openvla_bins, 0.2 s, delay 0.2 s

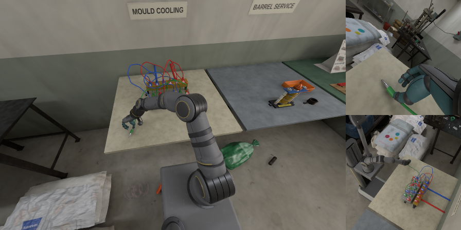R -273 80 737, -5 69 72, -100 -4 -3, 22, tips 13 22 104, 20 57 105, 5 56 105. Base. Head -9 52. Camera 677, 0 -62 -78

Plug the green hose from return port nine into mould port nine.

129 133 133 128 138 138 70 128 128 128 128 128 128 128 128 128 128 128 128 128 128
